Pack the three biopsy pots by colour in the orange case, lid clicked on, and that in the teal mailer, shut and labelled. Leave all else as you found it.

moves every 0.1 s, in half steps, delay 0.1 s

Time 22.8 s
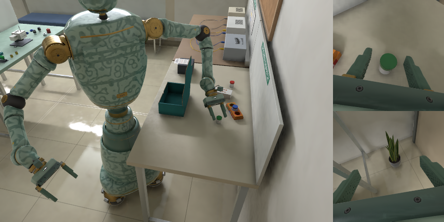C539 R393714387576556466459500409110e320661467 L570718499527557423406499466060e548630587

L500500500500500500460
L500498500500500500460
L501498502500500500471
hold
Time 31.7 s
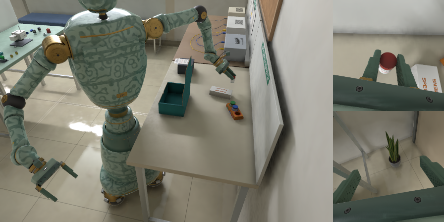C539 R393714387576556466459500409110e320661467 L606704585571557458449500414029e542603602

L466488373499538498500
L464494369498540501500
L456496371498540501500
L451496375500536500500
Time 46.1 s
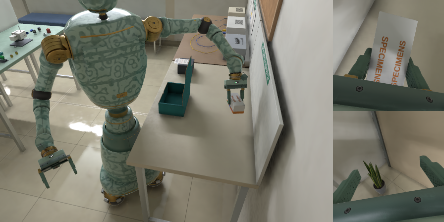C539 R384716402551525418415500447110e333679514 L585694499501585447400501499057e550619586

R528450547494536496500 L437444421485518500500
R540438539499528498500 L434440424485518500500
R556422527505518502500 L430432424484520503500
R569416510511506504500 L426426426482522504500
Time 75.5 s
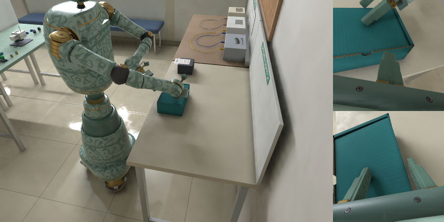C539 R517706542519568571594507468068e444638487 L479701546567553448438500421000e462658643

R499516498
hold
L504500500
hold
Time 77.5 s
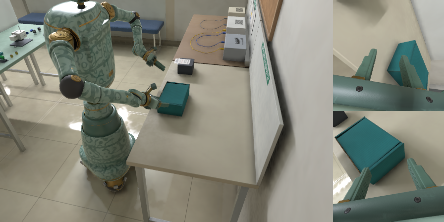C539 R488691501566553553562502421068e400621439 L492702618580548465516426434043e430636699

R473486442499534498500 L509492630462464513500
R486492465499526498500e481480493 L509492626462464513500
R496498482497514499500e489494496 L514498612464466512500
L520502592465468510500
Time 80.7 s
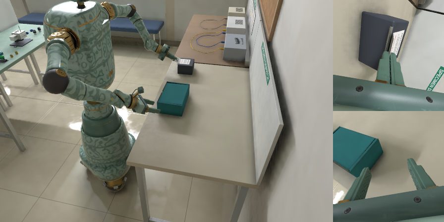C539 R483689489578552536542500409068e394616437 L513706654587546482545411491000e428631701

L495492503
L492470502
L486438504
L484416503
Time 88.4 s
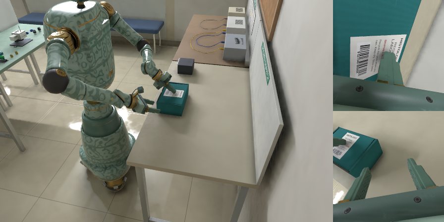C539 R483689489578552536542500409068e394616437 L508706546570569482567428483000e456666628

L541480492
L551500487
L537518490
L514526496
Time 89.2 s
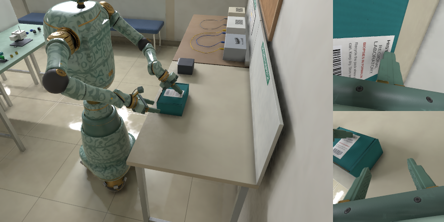C539 R483689489578552536542500409068e394616437 L518706544571568482566427483000e459663624

L496462502499500503531
L492426502e515484509
L480412505499500498540e513484509
L454418510499500494540
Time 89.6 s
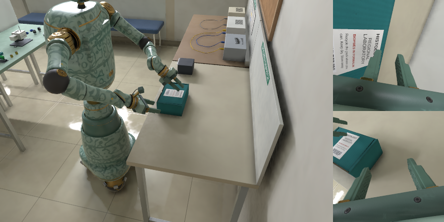C539 R483689489578552536542500409068e394616437 L516693545571569482567427483040e461661626

L430432515498500490540
L418438518497500488540
L422438518498500486530
L440450514499500487500
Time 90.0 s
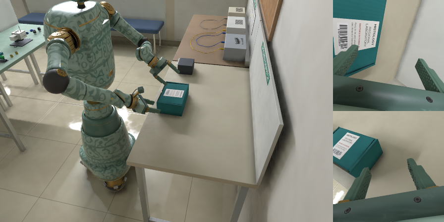C539 R483689489578552536542500409068e394616437 L500679548576562480560422484110e457666629

L459466512498500492500
L479484507
hold
hold
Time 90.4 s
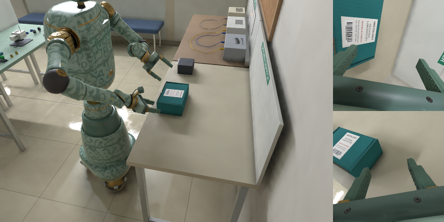C539 R483689489578552536542500409068e394616437 L495675550578559479557420485110e455668629

L498500501
hold
hold
hold
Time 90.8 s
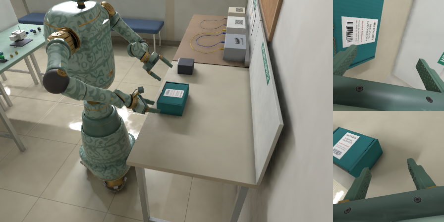C539 R483689489578552536542500409068e394616437 L495675550578559480557420485110e454668629

hold
hold
hold
hold
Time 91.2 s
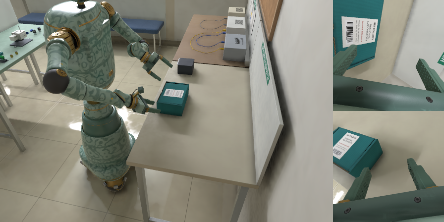C539 R483689489578552536542500409068e394616437 L495675550578559480557420485110e454668629

done
